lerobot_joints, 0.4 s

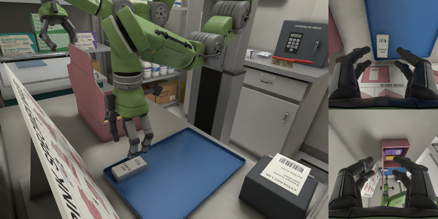R joints 12 29 51 36 142 160 -66, 620 -187 1130, 1 48 -88, -100 2 0, 44, tips 18 -30 146, 18 30 146, -18 30 147, -18 -31 146. L joints 10 35 12 61 127 138 25, 622 289 978, 0 0 -100, 4 100 0, 58, tips 18 37 147, 18 -37 147, -18 -38 146, -18 37 146. Torso joints 809. Base. Camera 823 639 1279, -59 -67 -46, -77 64 5
{"right_j1.pos": 11.7, "right_j2.pos": 29.0, "right_j3.pos": 50.8, "right_j4.pos": 35.7, "right_j5.pos": 142.0, "right_j6.pos": 159.7, "right_j7.pos": -66.2, "right_grip.pos": 35, "right_thumb_x.pos": 18.5, "right_thumb_y.pos": -29.9, "right_thumb_z.pos": 146.5, "right_index_x.pos": 18.4, "right_index_y.pos": 30.3, "right_index_z.pos": 146.3, "right_middle_x.pos": -18.4, "right_middle_y.pos": 29.9, "right_middle_z.pos": 146.6, "right_ring_x.pos": -18.4, "right_ring_y.pos": -30.7, "right_ring_z.pos": 146.2, "left_j1.pos": 9.6, "left_j2.pos": 35.3, "left_j3.pos": 11.8, "left_j4.pos": 61.1, "left_j5.pos": 127.1, "left_j6.pos": 138.4, "left_j7.pos": 25.3, "left_grip.pos": 46, "left_thumb_x.pos": 18.4, "left_thumb_y.pos": 37.1, "left_thumb_z.pos": 146.6, "left_index_x.pos": 18.4, "left_index_y.pos": -37.3, "left_index_z.pos": 146.6, "left_middle_x.pos": -18.4, "left_middle_y.pos": -37.7, "left_middle_z.pos": 146.3, "left_ring_x.pos": -18.4, "left_ring_y.pos": 36.9, "left_ring_z.pos": 146.3, "t1.pos": 809.0, "forward.pos": 0.0, "left.pos": 0.0, "turn_left.pos": 0.0}

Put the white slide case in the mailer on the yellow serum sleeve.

{"right_j1.pos": 11.7, "right_j2.pos": 29.1, "right_j3.pos": 50.6, "right_j4.pos": 35.7, "right_j5.pos": 142.0, "right_j6.pos": 159.6, "right_j7.pos": -66.2, "right_grip.pos": 35, "right_thumb_x.pos": 18.2, "right_thumb_y.pos": -29.6, "right_thumb_z.pos": 146.1, "right_index_x.pos": 18.4, "right_index_y.pos": 30.4, "right_index_z.pos": 146.3, "right_middle_x.pos": -18.4, "right_middle_y.pos": 30.2, "right_middle_z.pos": 146.7, "right_ring_x.pos": -18.4, "right_ring_y.pos": -30.4, "right_ring_z.pos": 146.1, "left_j1.pos": 9.6, "left_j2.pos": 36.1, "left_j3.pos": 7.6, "left_j4.pos": 60.2, "left_j5.pos": 132.6, "left_j6.pos": 130.4, "left_j7.pos": 30.8, "left_grip.pos": 46, "left_thumb_x.pos": 18.4, "left_thumb_y.pos": 36.9, "left_thumb_z.pos": 146.6, "left_index_x.pos": 18.4, "left_index_y.pos": -38.1, "left_index_z.pos": 146.8, "left_middle_x.pos": -18.4, "left_middle_y.pos": -37.2, "left_middle_z.pos": 146.9, "left_ring_x.pos": -18.4, "left_ring_y.pos": 37.0, "left_ring_z.pos": 146.3, "t1.pos": 809.0, "forward.pos": -0.1, "left.pos": -0.2, "turn_left.pos": 0.0}
